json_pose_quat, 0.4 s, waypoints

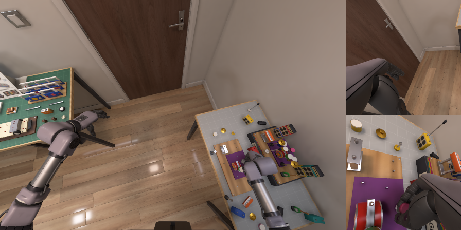R 233 -453 852, -39 -1 -92, 84 -42 -35, 11, tips 15 31 125, 21 57 125, 5 58 125, -12 43 56, -28 40 51. L 419 392 1031, 0 0 -100, -93 37 0, 96, tips 15 12 123, 26 -105 124, 5 -106 125, -16 -106 122, -40 -102 103. Base. Head 0 69. Camera 216 0 1707, 36 0 -93, 0 -100 0
{"right": {"position": [0.233, -0.453, 0.852], "rotation": [0.103, -0.826, -0.527, 0.169], "gripper": 0.011, "thumb": [0.015, 0.031, 0.125], "index": [0.021, 0.057, 0.125], "middle": [0.005, 0.058, 0.125], "ring": [-0.012, 0.043, 0.056], "little": [-0.028, 0.040, 0.051]}, "left": {"position": [0.419, 0.392, 1.031], "rotation": [0.000, 0.559, -0.829, -0.001], "gripper": 0.096, "thumb": [0.015, 0.012, 0.123], "index": [0.026, -0.105, 0.124], "middle": [0.005, -0.106, 0.125], "ring": [-0.016, -0.106, 0.122], "little": [-0.040, -0.102, 0.103]}, "base": [0.000, 0.000, 0.000], "head": [0.002, 1.200]}

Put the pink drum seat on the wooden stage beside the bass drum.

{"right": {"gripper": 0.037, "thumb": [0.015, 0.020, 0.125], "index": [0.023, 0.076, 0.125], "middle": [0.005, 0.074, 0.125], "ring": [-0.012, 0.042, 0.061], "little": [-0.028, 0.039, 0.055]}}
